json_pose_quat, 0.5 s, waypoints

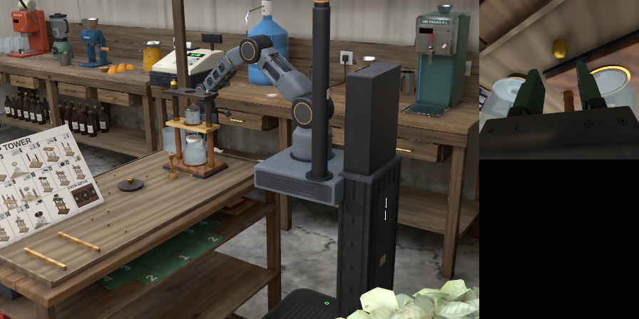R 591 -41 105, 3 10 -99, -94 34 0, 44. Base. Camera -890 1695 833, 56 -75 -34, -81 -59 -4
{"arm": {"position": [0.591, -0.041, 0.105], "rotation": [0.043, -0.575, 0.817, 0.031], "gripper": 0.044}, "base": [0.000, 0.000, 0.000]}

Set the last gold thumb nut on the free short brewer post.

{"arm": {"position": [0.592, -0.035, 0.028], "rotation": [0.044, -0.573, 0.818, 0.030]}}
